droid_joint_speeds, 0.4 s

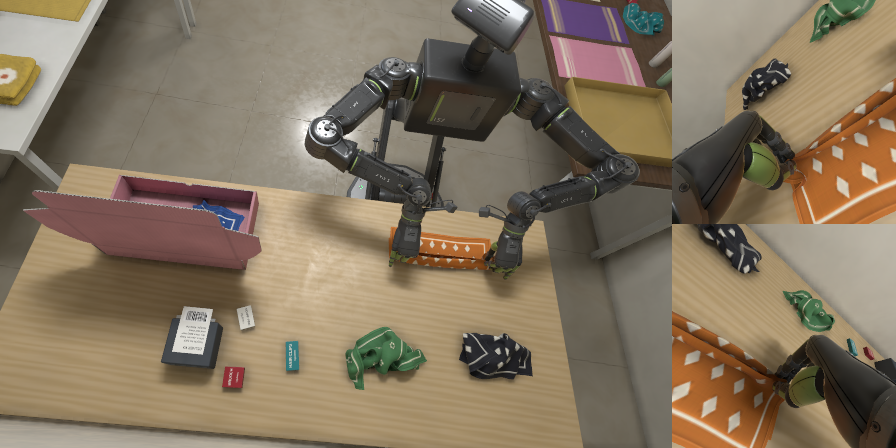R joints 93 38 -100 112 51 -73 82, 509 -115 47, 1 -1 -100, 100 0 1, 0, tips 16 35 124, 21 48 125, 5 46 125, -12 47 122, -28 88 109. L joints 89 45 -96 114 51 -73 76, 507 154 45, -1 1 -100, -100 0 1, 0, tips 16 -30 123, 21 -44 123, 6 -43 123, -12 -47 122, -28 -88 110. Torso joints 322. Base. Camera 928 -388 1082, -43 5 -90, -9 99 10

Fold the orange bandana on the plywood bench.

[-0.10, -0.09, -0.01, -0.30, -0.04, 0.16, -0.12, 1.00, 0.000, 0.000, 0.000, 0.000, 0.000, 0.000, 0.000, 0.000, 0.000, 0.000, 0.000, 0.000, 0.000, 0.000, 0.000, -0.09, -0.12, -0.01, -0.31, -0.03, 0.16, -0.12, 1.00, 0.000, 0.000, 0.000, 0.000, 0.000, 0.000, 0.000, 0.000, 0.000, 0.000, 0.000, 0.000, 0.000, 0.000, 0.000, -0.003, 0.000, 0.000, 0.000]
